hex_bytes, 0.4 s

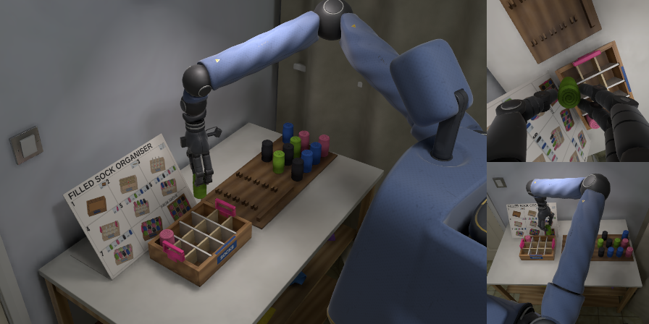R -144 974 1362, 1 100 0, 40 -1 -92, 36, tips 0 -29 177, 15 29 178, -15 28 178. Base. Camera 1960, 0 56 83, 100 0 0

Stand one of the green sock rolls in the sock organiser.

484A9F81F8078016C0DCC800800800800800800800800800800800800
